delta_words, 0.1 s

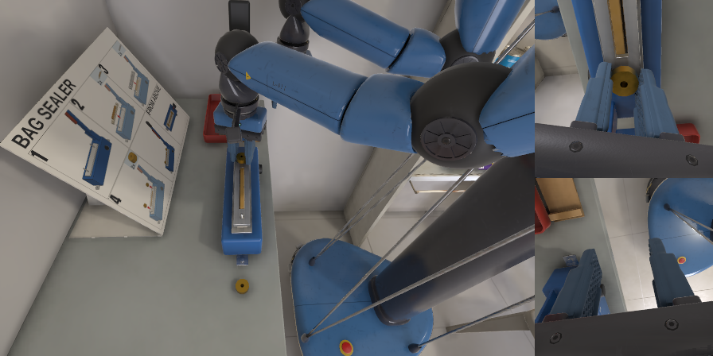R 67 372 582, 0 100 0, 100 0 6, 46. L -35 412 420, 0 100 0, -97 0 24, 25. Base. Camera 518, 4 76 65, 100 -5 0

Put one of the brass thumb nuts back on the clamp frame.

R left 1 L left 1 down 1 near 1 cw 23 open 14 B500500500
